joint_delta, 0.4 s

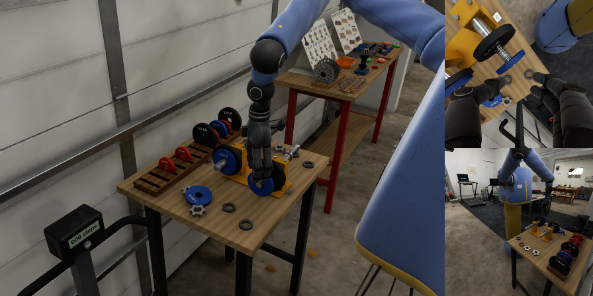R joints 111 14 -112 125 -66 8 50, 546 29 180, 0 0 -100, -85 53 0, 50, tips 0 -37 177, 15 36 178, -15 35 179. Torso joints 737. Base. Camera -74 807 831, 61 -62 -50, -71 -70 1

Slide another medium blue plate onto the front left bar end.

R474489448492537451166501t500500500i500500500m500500500 B500500500
